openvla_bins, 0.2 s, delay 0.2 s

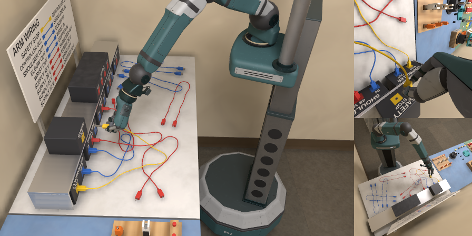R -252 28 1182, -70 33 63, 6 91 -41, 2, tips 18 35 124, 16 59 125, 7 45 62. Base. Camera 1814, 1 -75 -66

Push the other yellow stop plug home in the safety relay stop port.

128 128 128 128 128 128 0 127 122 133 127 134 133 128 128 128 128 128 128
